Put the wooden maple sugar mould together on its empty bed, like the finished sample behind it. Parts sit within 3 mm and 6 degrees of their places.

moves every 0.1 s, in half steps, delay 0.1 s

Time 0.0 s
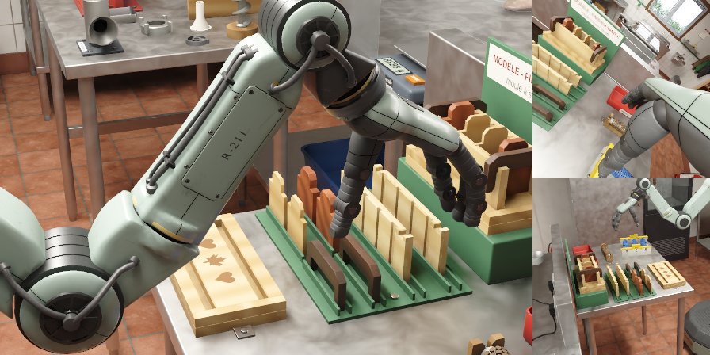C527 R534619460500600500594500535115t519487648i527625649m505626650r484626645e450624430

hold
R500496500
R500482500e500482500
R500466500e498466499
R500454500e500456500
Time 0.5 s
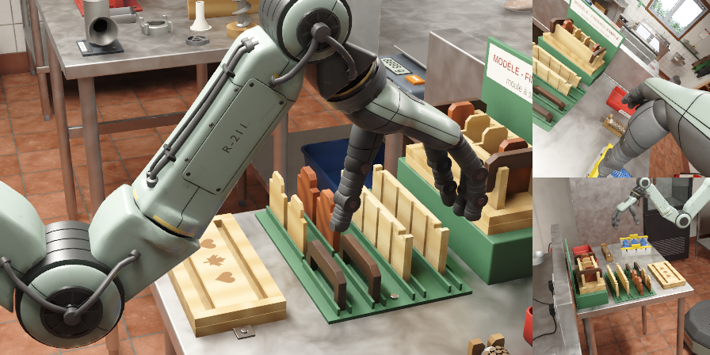C527 R534616460500600500594500535115t519487648i527625649m505626650r484626645e450622431

R498448499e504452501
R500450500e504454501
R500458500e502458501
R500462500e500462500
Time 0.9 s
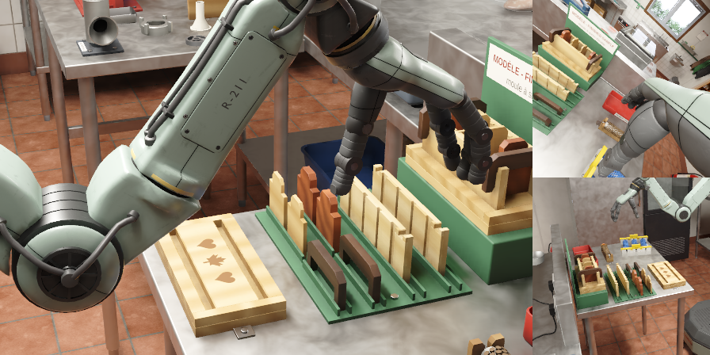C527 R534605460500600500594500535115t519487648i527625649m505626650r484626645e451612431

R500464500e500462500
R500466500e498464499
R500474500e494468498
R500488500e494482498
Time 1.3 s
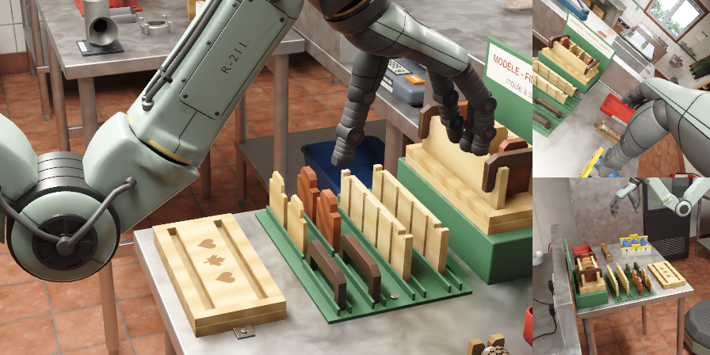C527 R534597460500600500594500535115t519487648i527625649m505626650r484626645e450604431

hold
hold
hold
hold
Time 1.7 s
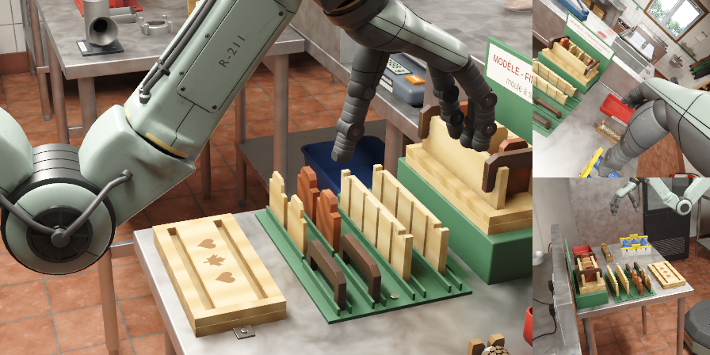C527 R534597460500600500594500535115t519487648i527625649m505626650r484626645e450601430

B501500500
B509500500
B521500500
B529500500
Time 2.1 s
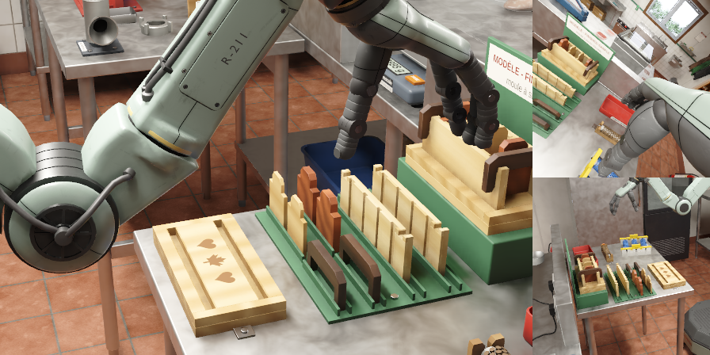C527 R535596460501600500594499535115t519487648i527625649m505626650r484626645e451601431

B528500500
B517500500
hold
hold
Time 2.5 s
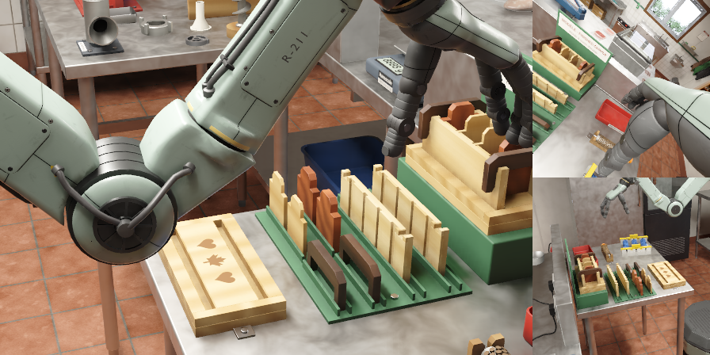C527 R548598465499600500594501535115t519487648i527625649m505626650r484626645e461601435

hold
hold
hold
hold
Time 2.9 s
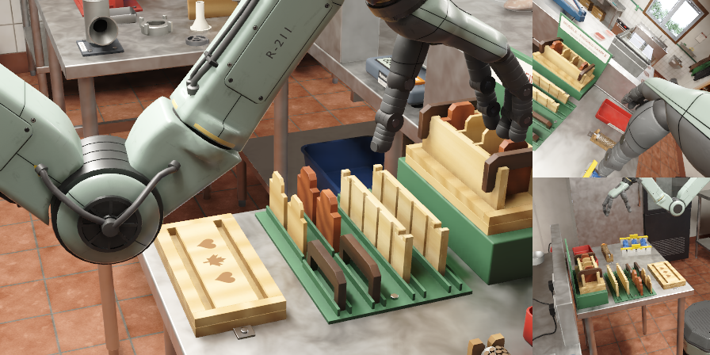C527 R545596464500600500594500535115t519487648i527625649m505626650r484626645e461601435

hold
hold
hold
R502502504
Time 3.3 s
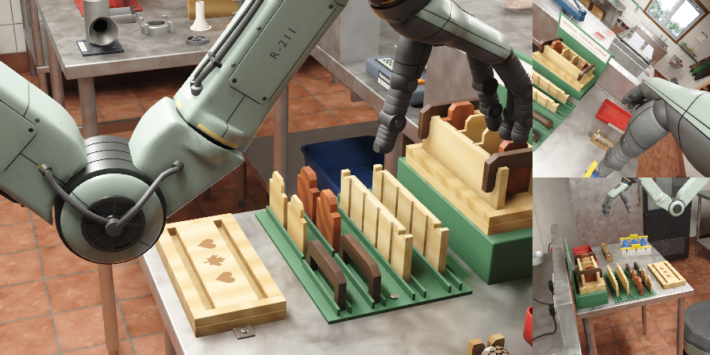C527 R545596464500600500594500535115t519487648i527625649m505626650r484626645e461601435

R502512517t500503501i500496501m500496500r500496500
R498522532496500499500t500507501i500493501m500493500r500493500
R490536558492500497500t500510501i500491501m500490500r500490500
R486550586492500497500t500511500i500490500m500489500r500490500
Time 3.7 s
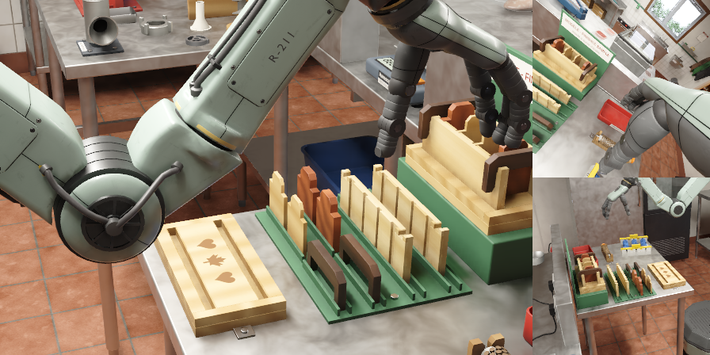C527 R545600469500600498594500535108t519492649i527619650m505621650r484621645e460602437

R485560600490502497500t500510500i500490500m500489500r500489500
R487566604488502496500t500511500i500490500m500489500r500489500
R488566605489500494500t500511500i500490500m500489500r500489500
R487566604491500495500t500511500i500490500m500489500r500489500
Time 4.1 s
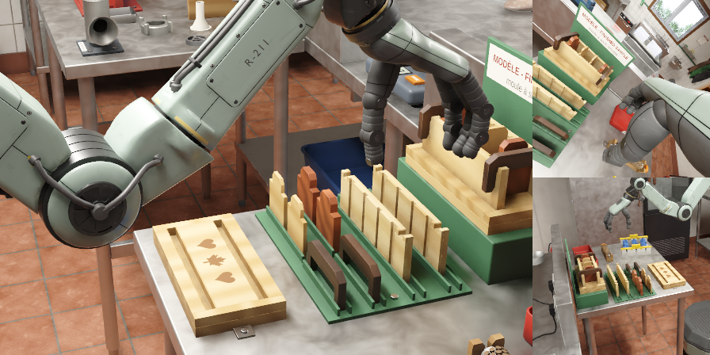C527 R542614491503599490594501534082t520506649i527606650m505607650r484607645e452605447

R485566603491500495500t500511500i500490500m500489500r500489500
R485566606491500495500t500510500i500490500m500489500r500489500
R485564606491502495500t500510500i500490500m500489500r500489500
R488562603492502494500t500508500i500495500m500495500r500495500
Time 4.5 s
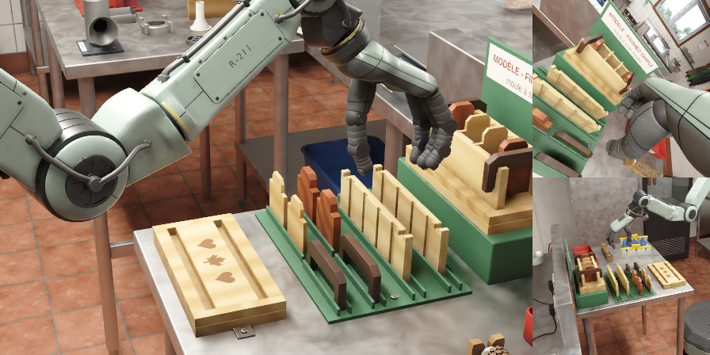C527 R538630516505598481594501533052t519520649i527592650m505591650r484591645e446603462

R488556590492500494500t500502500i500495500m500496500r500496500
R491546572494500495500t500503500
R494530549497500498500i500496499
R496516528t500508499i500494499m500497500
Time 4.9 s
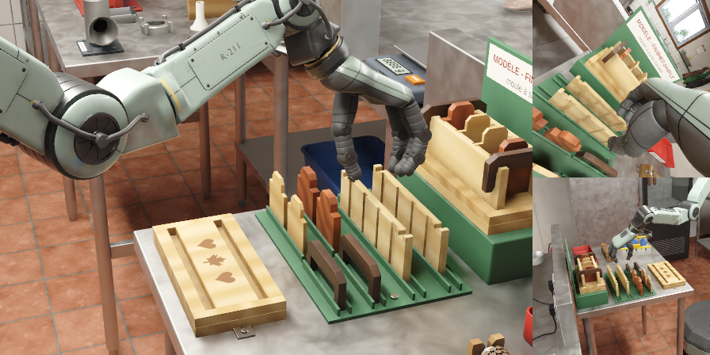C527 R536640532508597475595501532044t520524649i527587650m505587650r484588645e445598470

R499506512t500501500i500499500m500499500
R500502503i500502500
Rm500501500
Rm500501500
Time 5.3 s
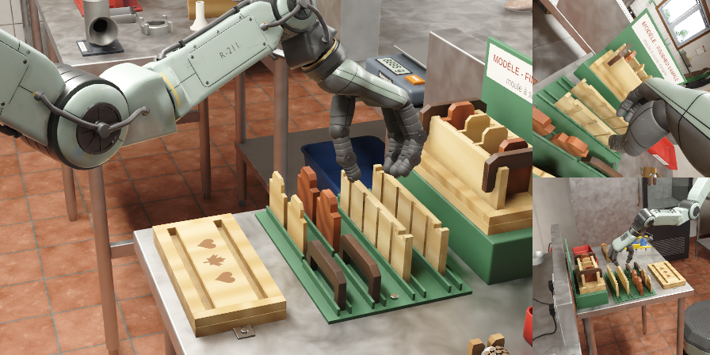C527 R536642534508597476595500533040t519527649i527586650m505586650r484587645e445596472

hold
hold
R501498498
hold
hold
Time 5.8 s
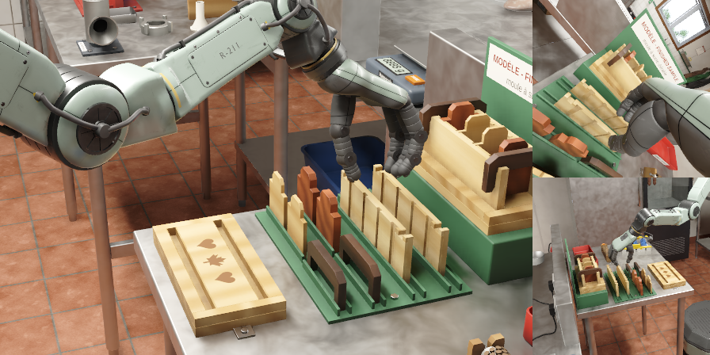C527 R536641534508597476595500533041t519526649i527587650m505587650r484587645e445596472

hold
R503514502t500504500i500497500m500496500r500496500
R505528504t500506500i500496500m500495500r500495500
R505542504i500496500m500495500r500495500
R506552505t500505500i500496500m500495500r500495500
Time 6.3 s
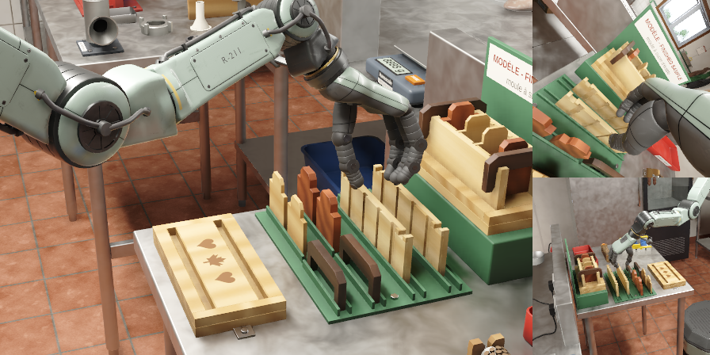C527 R537646535508597476595500533034t520530649i527584650m505583650r484583645e446595473

R505556504498500499500t500504500i500496500m500495500r500495500
R502552501t500504500i500496500m500495500r500495500
R500540500t500504500i500496500m500495500r500495500
R500526500t500504500i500496500m500495500r500495500
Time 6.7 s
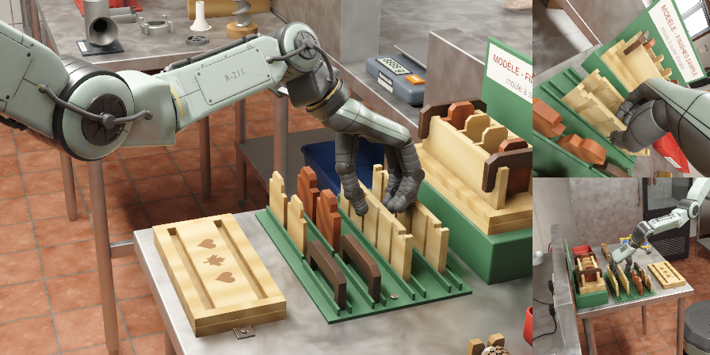C527 R538657535508596474595501533024t520535649i527579650m505577650r484577645e446594474

Rt500505500i500496500m500495500r500495500
R500502500t500505500i500496500m500495500r500495500
Rt500505500i500496500m500495500r500495500
Rt500505500i500496500m500495500r500495500
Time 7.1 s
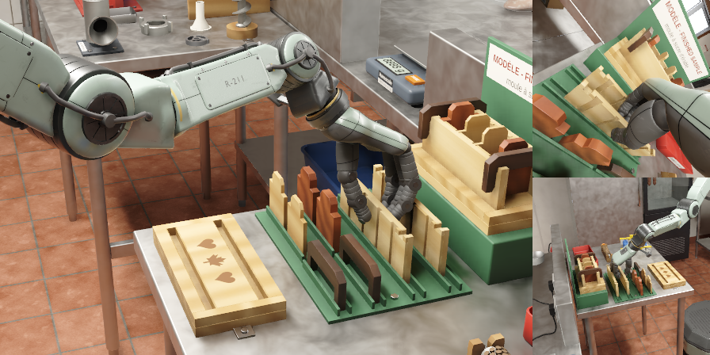C527 R538660535508596475595500533013t520541649i527574650m505571650r484571646e447594474

Rt499500500i500496500m500499500r500495500
Rt500500499i500495500m500500499r500499500
Ri500495500
R500498500i500495500
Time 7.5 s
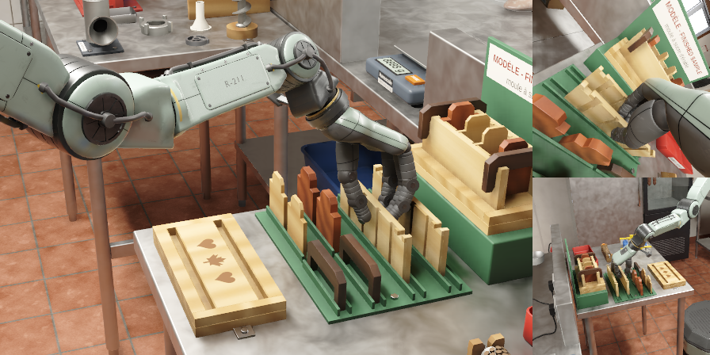C527 R538660535509596475595500533010t520540649i527569650m505569650r484568646e447594474

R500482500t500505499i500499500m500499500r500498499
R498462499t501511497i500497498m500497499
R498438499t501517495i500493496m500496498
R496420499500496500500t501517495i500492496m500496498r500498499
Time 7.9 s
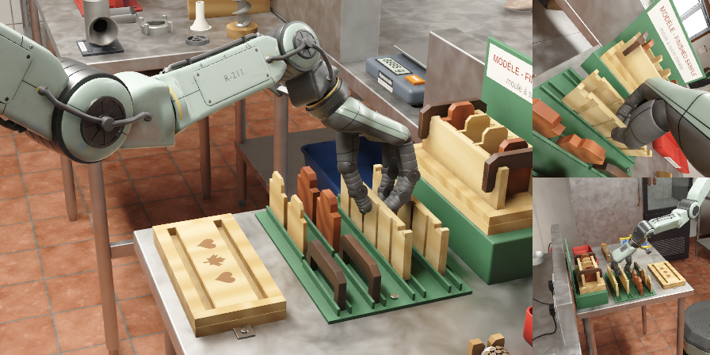C527 R538654535508596475595500533008t520541649i527568650m505569650r484568646e446595473

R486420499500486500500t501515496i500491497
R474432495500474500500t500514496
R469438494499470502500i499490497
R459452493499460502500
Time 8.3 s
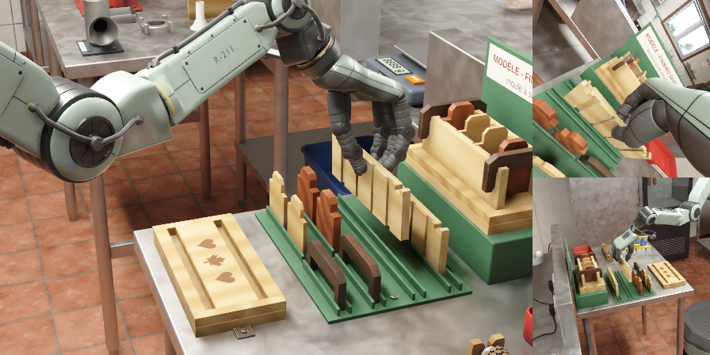C527 R534638535512596477589500545007t520543649i528569650m505568649r484567645e444599470

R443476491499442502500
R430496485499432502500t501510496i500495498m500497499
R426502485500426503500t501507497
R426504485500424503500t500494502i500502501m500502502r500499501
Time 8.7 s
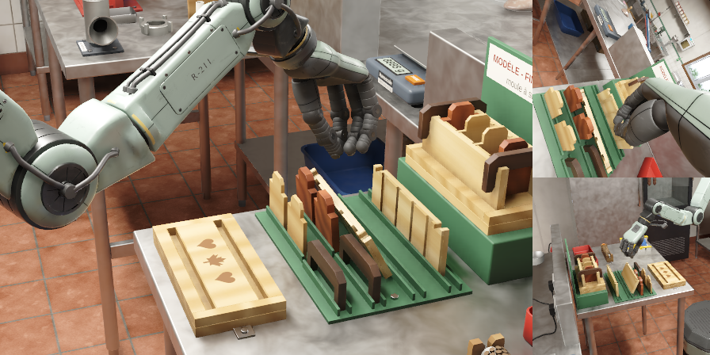C527 R521633533521596484561500580000t520552646i527565649m505564648r484566645e438608461

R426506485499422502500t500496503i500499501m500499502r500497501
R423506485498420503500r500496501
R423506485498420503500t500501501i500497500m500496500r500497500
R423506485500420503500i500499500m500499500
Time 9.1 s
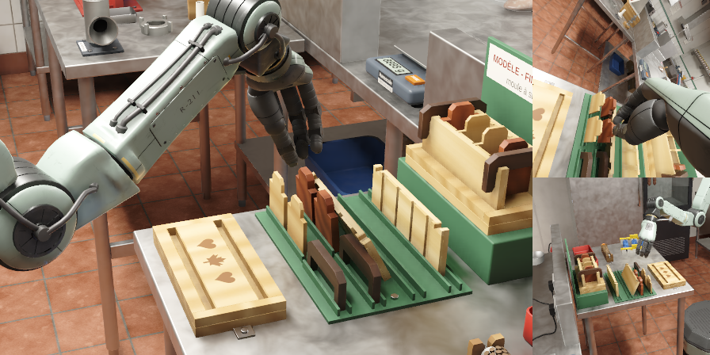C527 R504633530527596498505501600000t519547649i527564650m505564650r484563646e433615452

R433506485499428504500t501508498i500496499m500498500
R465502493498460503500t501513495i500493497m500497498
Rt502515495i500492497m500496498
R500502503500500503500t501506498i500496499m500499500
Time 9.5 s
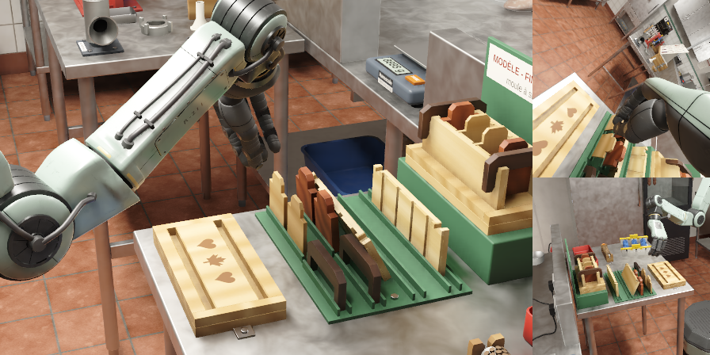C527 R493634528526596508465502594000t519551648i528563650m505561649r484562646e433616449

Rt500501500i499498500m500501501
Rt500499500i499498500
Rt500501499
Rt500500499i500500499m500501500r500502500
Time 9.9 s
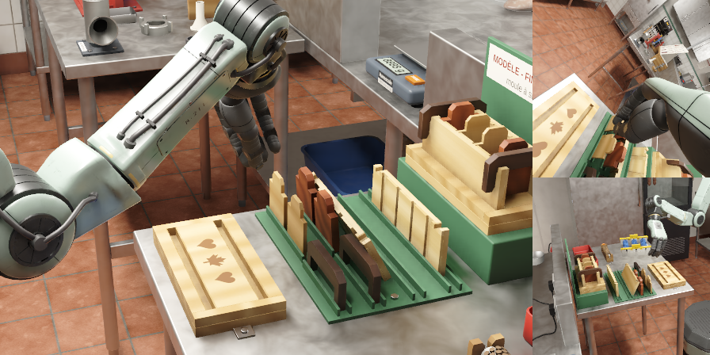C527 R493634528525596508465501594000t519550648i527564650m505562650r484562646e433615449

Rt500493500i500507500m500508500r500509500
Rt501485501i500512501m500516500r500512500
Rt501483501i500516500m500516500r500515500
Rm500512501
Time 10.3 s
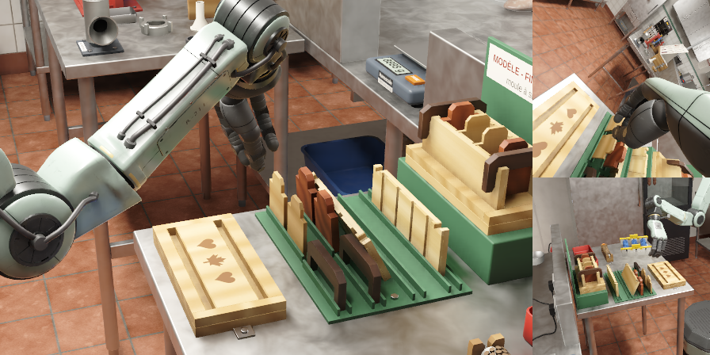C527 R493634528525596508465501594013t519540648i527572651m505573649r484572645e433615449

Rm500505500r500507500
Ri500502500m500502500
hold
hold
hold
